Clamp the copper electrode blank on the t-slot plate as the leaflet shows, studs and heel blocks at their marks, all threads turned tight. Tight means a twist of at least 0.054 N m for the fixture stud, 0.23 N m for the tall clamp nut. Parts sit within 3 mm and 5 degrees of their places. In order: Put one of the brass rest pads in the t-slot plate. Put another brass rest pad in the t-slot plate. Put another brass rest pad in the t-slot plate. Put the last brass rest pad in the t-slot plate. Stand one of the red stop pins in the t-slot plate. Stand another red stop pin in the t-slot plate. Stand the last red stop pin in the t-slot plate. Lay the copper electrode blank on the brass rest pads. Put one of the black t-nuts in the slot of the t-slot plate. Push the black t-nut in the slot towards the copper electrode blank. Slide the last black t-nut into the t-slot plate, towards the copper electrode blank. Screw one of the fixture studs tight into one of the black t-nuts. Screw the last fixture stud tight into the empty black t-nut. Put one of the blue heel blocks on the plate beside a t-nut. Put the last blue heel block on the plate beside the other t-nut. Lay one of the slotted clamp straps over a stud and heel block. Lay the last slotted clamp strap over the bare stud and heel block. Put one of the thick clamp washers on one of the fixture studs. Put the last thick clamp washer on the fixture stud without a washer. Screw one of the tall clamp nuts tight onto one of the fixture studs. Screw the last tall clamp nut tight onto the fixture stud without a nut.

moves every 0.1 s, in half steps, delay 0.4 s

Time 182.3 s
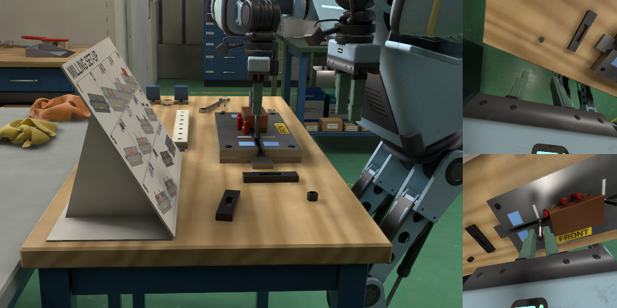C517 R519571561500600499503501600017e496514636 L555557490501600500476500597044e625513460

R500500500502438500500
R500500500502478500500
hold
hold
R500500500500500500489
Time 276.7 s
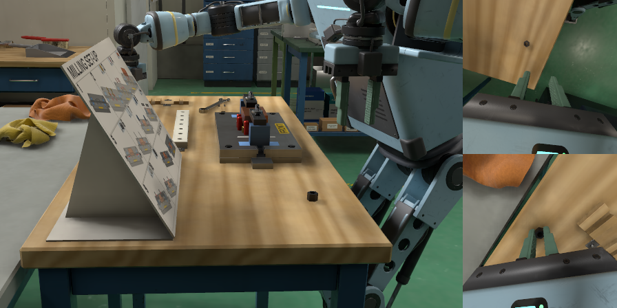C517 R424593665500600500557500582016e496527692 L556557477501600500598499520039e628512451

R573462445498460498500
R587460436500454498500
R595458430500450498500
R599460428500446498500
R601464427498442498500
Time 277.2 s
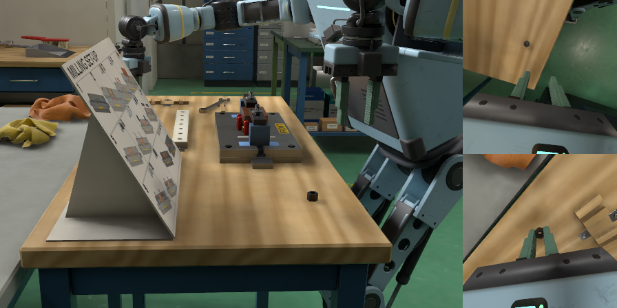C517 R429586662499600500545501589016e499523698 L556557477501600501598499520039e628512451

R599466426498440498500
R599466426500440498500
R600468424500440500500e485486483
R602468425500438500500
R602470425500440498500
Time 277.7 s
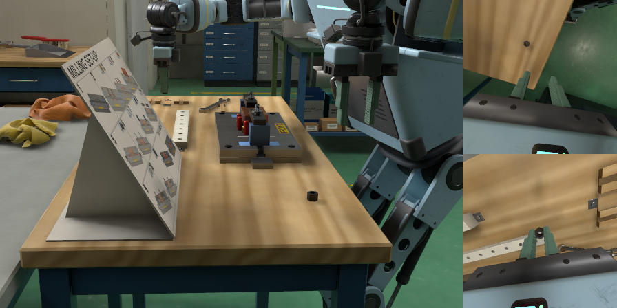C517 R457575642500600499494501600016e504520705 L556557477501600501598499520039e628512451

R602472425500442498500
R602476425498444498500
R602478425500448498500
R595482430500452498500e460488416
R581488440500458500500
